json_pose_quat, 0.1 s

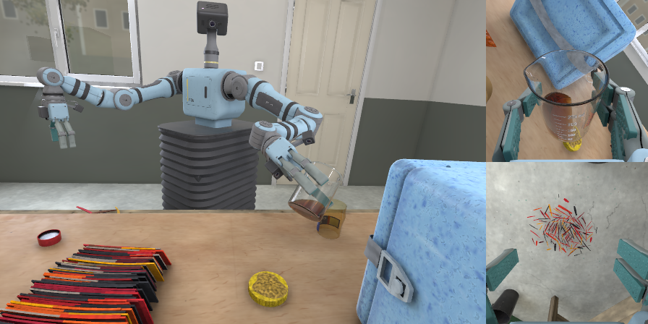R 553 -212 82, 0 0 -100, 0 100 0, 120. L 391 687 137, 39 88 -28, 71 -9 70, 71. Camera 838 848 332, -75 -59 -30, -63 77 5
{"right": {"position": [0.553, -0.212, 0.082], "rotation": [0.001, 0.000, -1.000, 0.000], "gripper": 0.120}, "left": {"position": [0.391, 0.687, 0.137], "rotation": [0.100, -0.440, -0.667, -0.593], "gripper": 0.071}}

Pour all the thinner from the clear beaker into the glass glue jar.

{"left": {"position": [0.387, 0.689, 0.134], "rotation": [0.088, -0.419, -0.674, -0.602], "gripper": 0.061}}
